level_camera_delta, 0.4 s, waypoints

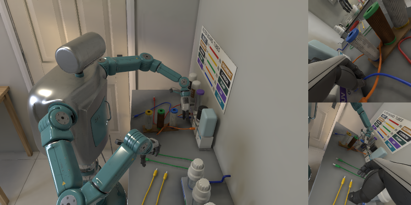R 4 743 627, 0 100 -1, 55 0 83, 58, tips 15 10 124, 21 83 125, 4 83 125. L 226 883 1084, 12 99 1, -6 0 100, 0, tips 16 -38 125, 22 -50 125, 5 -57 126. Base. Camera 928, 2 58 81, 100 -3 0

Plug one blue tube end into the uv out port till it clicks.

R501500500500500500501t500500500i500500500m500500500 L516495502500500499499t503468485i497520490m500512494 B500500500
